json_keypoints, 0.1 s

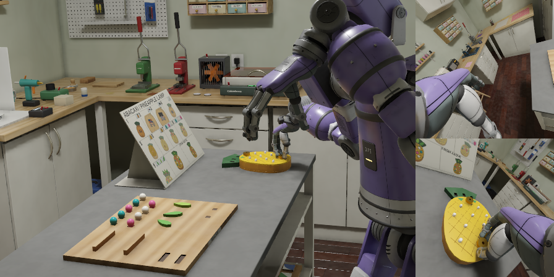R -81 -693 913, 0 -1 -100, 6 -100 1, 21, tips 15 27 125, 23 64 125, 6 63 125, -10 40 66. L 427 234 1281, 0 0 -100, -100 0 0, 96, tips 15 12 123, 21 -106 124, 4 -106 125, -13 -107 122. Base. Camera 954 1235 1569, -35 -90 -26, -93 37 -4
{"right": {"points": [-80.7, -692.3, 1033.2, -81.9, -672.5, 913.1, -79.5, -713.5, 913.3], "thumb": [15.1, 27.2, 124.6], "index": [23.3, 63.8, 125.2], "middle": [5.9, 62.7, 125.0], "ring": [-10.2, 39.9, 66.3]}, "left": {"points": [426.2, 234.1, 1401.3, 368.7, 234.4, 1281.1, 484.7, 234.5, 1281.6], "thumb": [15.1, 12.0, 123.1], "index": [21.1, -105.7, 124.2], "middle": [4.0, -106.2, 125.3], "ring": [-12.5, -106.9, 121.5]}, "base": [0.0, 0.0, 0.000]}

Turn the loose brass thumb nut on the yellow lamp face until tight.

{"right": {"points": [-80.5, -692.8, 1028.7, -78.5, -682.7, 908.7, -82.6, -704.3, 908.8], "thumb": [18.1, 56.5, 114.0], "index": [21.4, 50.9, 121.2], "middle": [6.0, 53.2, 120.4], "ring": [-10.2, 40.3, 63.8]}, "left": {"points": [426.4, 234.0, 1401.3, 368.8, 234.4, 1281.1, 484.8, 234.4, 1281.5]}, "base": [0.0, 0.1, 0.000]}
